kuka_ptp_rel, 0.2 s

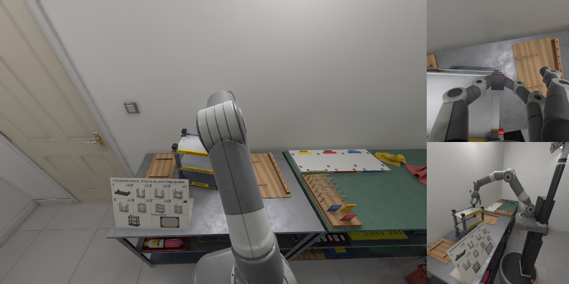R joints -19 33 -37 84 3 59 78, 736 -103 354, 30 -14 -95, -41 -91 1, 21, tips 0 -24 176, 30 95 176, 0 21 178, -30 94 176. Torso joints 886. Base. Camera 23 138 906, 75 -17 -64, -22 -97 0

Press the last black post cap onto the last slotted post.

GRIP(23.1)
SET_thumb({thumb_x 0.0, thumb_y -11.1, thumb_z 3.0})
SET_middle({middle_x 0.0, middle_y 15.0, middle_z 5.1})
